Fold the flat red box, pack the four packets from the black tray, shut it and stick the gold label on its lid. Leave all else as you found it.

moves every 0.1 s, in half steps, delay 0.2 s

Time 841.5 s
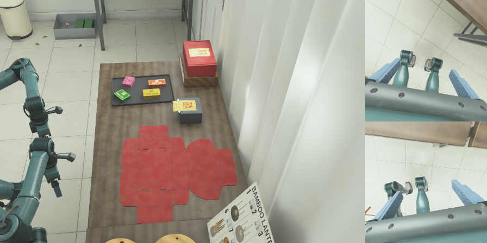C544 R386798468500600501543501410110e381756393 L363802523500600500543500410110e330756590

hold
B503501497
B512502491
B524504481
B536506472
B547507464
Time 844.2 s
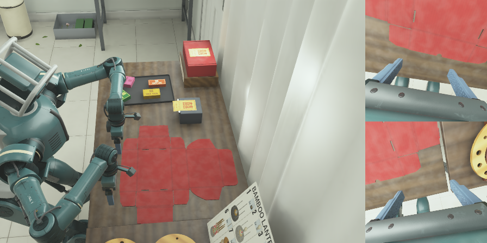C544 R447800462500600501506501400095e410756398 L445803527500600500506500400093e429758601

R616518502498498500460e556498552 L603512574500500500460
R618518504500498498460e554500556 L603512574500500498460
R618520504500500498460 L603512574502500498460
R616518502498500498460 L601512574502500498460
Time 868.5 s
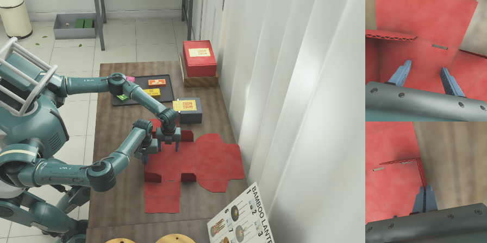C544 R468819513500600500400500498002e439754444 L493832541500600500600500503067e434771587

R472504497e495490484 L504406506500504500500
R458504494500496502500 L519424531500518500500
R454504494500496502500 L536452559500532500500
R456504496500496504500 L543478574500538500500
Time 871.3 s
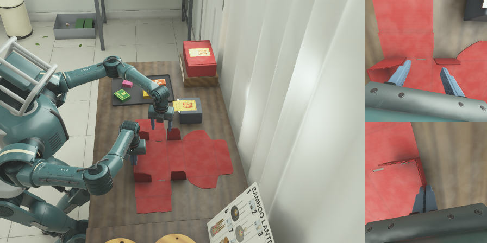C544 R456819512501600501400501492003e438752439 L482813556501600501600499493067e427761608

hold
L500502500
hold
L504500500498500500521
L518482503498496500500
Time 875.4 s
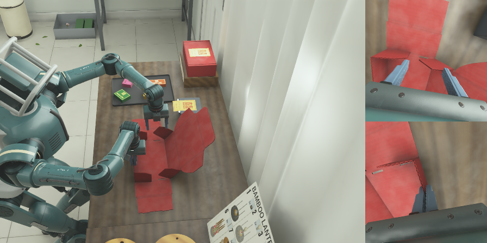C544 R456820512500600500400500492003e438753439 L478812557503600501599497514075e425761611

L472518497
L482518497
hold
hold
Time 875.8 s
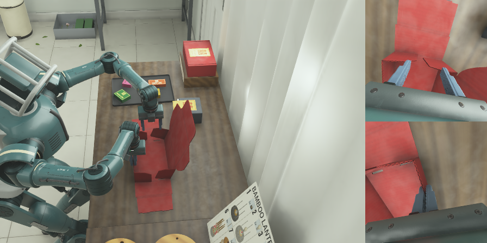C544 R456820512500600500400501492003e438753439 L473813556502600501599497513067e423761614

hold
L482516499500502504500
L466522497
L468528497
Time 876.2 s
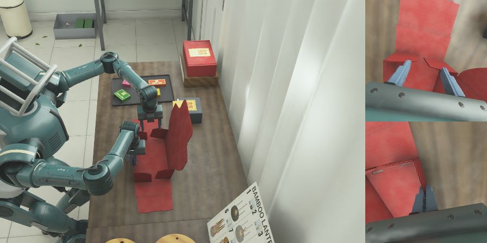C544 R456820512500600500400500492003e438753439 L471813556502600501599498512067e423761615

R504518498500506500519 L480530497
L488528498
R506510500500504500500
R504500502 L492528500
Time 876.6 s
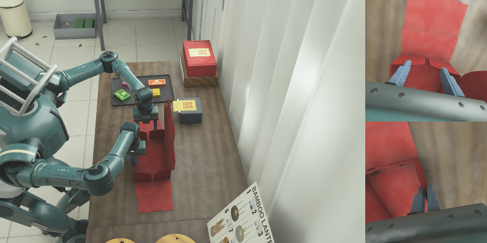C544 R456822511500600500400500493017e438754439 L468815556502600500599498512066e422762617

R502492502
R502462500
R504430496500496500478
R513424476500476500500
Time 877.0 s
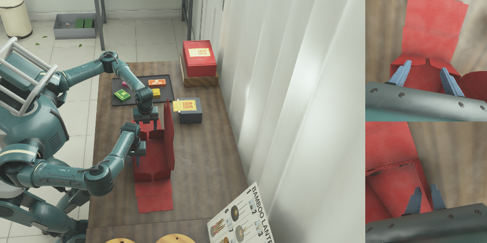C544 R456819511500600500400500494022e438752439 L467815556502600500599498512066e422762616

R522440453498456500500
R530468437498442502500
R533490431500434502500
R535502425500430502500
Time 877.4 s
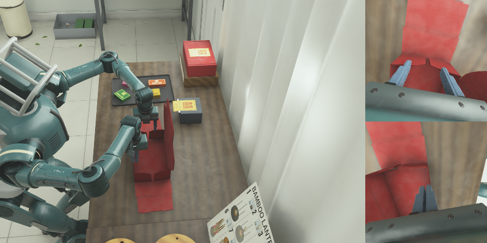C544 R460806503501600500406500467000e434748432 L467815556501600500599499512066e422762616

R533504427500430500500
R535502427500430500500e480510457
R535504427498430500500e479508461
R537512423498430500500e479512463
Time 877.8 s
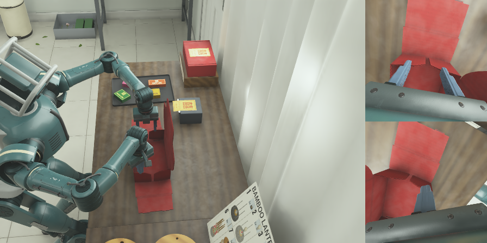C544 R468806487500600501435501424000e430752421 L467815556501600500599499512066e422762616

R539526417500430502500 Le500502500
R541542409500432502500
R544554406498434502500
R539566415498442500500
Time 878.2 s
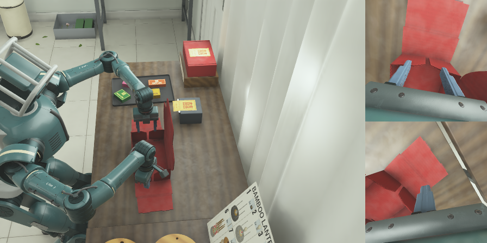C544 R476811469500600501480501402000e426756413 L467815556501600500599499512066e422761616

R533572431500452500500
R519570461500472500500
R506564488
R502550500
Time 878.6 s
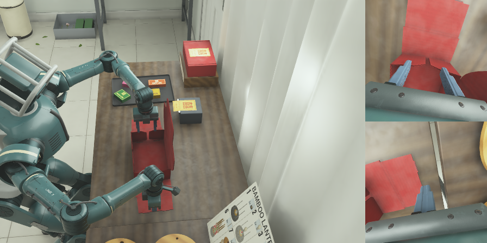C544 R483825455500600500513501401000e423763409 L467815556501600500599499512066e422761616

R500534502
R500518500
hold
R500514500
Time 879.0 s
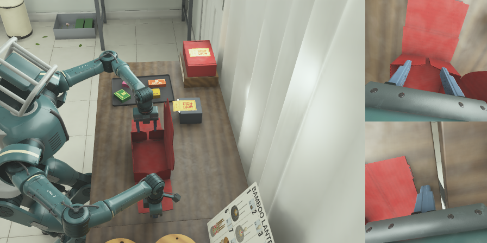C544 R483832455501600500514500401000e424766409 L467815556501600500599499512066e422761616

hold
R502512502
R506508504
R510504508500498502500
R509504520500498500500
R503504528
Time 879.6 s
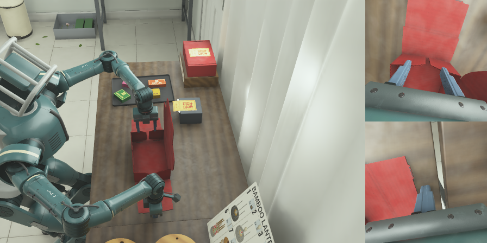C544 R483832455500600500514500401000e424766410 L467815556501600500599499512066e422761616

R499504522
R500502512
R500494508
R500484510
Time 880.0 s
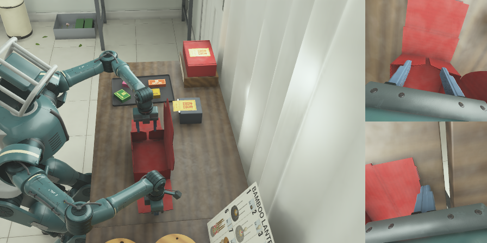C544 R484832458500600500514499401000e425766411 L467815556501600500599499512066e422761616

R500472512
R499464516
R499462524
R497460530
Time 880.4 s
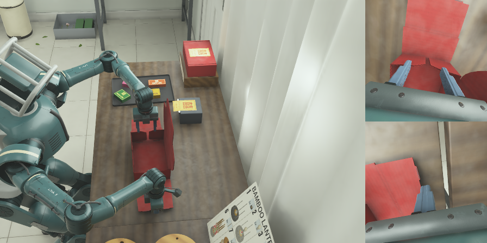C544 R484827459500600499514499401000e426764411 L467815556501600500599499512066e422761616

R497462538e508480512
R497468536e507476514
R497472520e502482506
R500482496
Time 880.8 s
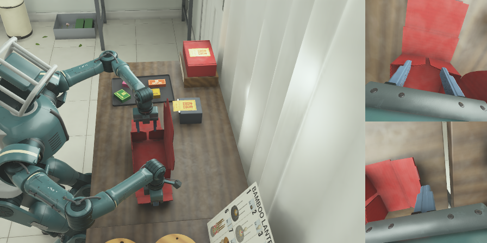C544 R483819463500600499515499401000e427760414 L467815556501600500599499512066e422761616

R505512470
R506544456
R505566462
R503568476
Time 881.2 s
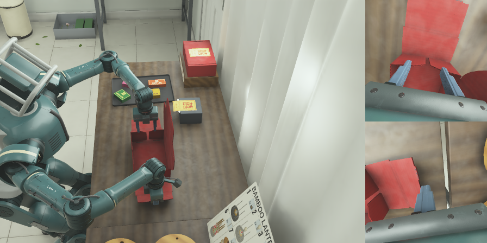C544 R484821459500600500515500401000e425761411 L467815556501600500599499512066e422761616

R502546490
R502518496
hold
hold
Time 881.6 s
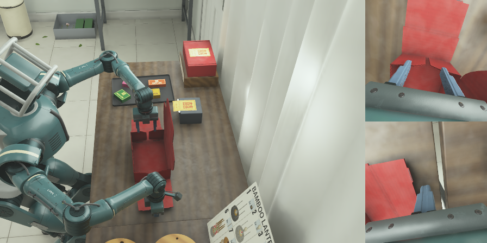C544 R484830455500600500515500401000e424765410 L467815556501600500599499512066e422761616

hold
hold
R502502502
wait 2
R502502500
hold
R502502502
R501506516
R499506528
R499488526
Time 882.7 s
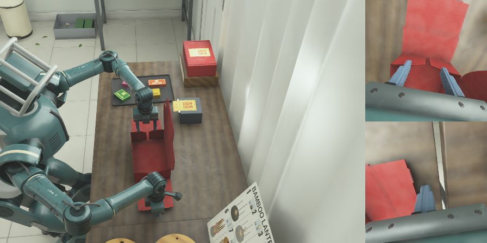C544 R484831457500600500515500401000e425766411 L467815556501600500599499512066e422761616

R499466520
R499454530
R497452538
R496458548
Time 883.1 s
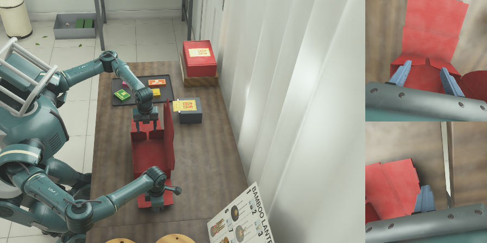C544 R484825461500600500515500401000e426763413 L467815556501600500599499512066e422761616

R494470554504500502500
R494494558516500503500
R494520554528500505500
R495542534532500505500
